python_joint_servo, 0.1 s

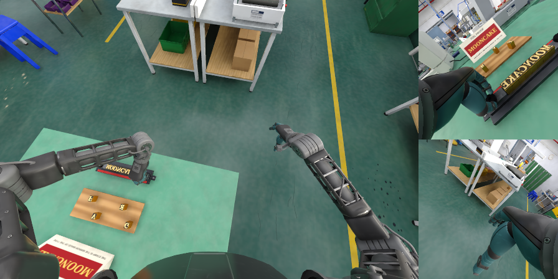R joints -4 50 -13 117 29 -63 33, 479 -331 900, 0 0 -100, 100 0 0, 96, tips 15 -12 123, 21 106 124, 4 106 125, -13 107 122. L joints 69 57 -109 106 -92 96 29, 302 331 845, -8 3 -100, 91 -40 -9, 18, tips 20 -30 124, 24 -65 125, 5 -62 125, -10 -43 56. Torso joints 426. Camera 216 0 1564, 36 0 -93, 0 -100 0
right.servo_j([-0.068, 0.880, -0.221, 2.050, 0.498, -1.095, 0.569])
right.gripper.move(0.096)
right.move_thumb(0.015, -0.012, 0.123)
right.move_index(0.021, 0.106, 0.124)
right.move_middle(0.004, 0.106, 0.125)
right.move_ring(-0.013, 0.107, 0.122)
left.servo_j([1.207, 0.999, -1.895, 1.852, -1.599, 1.674, 0.498])
left.gripper.move(0.018)
left.move_thumb(0.020, -0.030, 0.124)
left.move_index(0.024, -0.065, 0.125)
left.move_middle(0.005, -0.062, 0.125)
left.move_ring(-0.010, -0.043, 0.056)
torso.move(0.426)

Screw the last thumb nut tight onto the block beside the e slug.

right.servo_j([-0.067, 0.878, -0.223, 2.050, 0.497, -1.096, 0.570])
left.servo_j([1.211, 1.006, -1.896, 1.856, -1.602, 1.679, 0.495])
left.gripper.move(0.020)
left.move_thumb(0.020, -0.028, 0.124)
left.move_index(0.024, -0.067, 0.125)
left.move_middle(0.005, -0.064, 0.125)
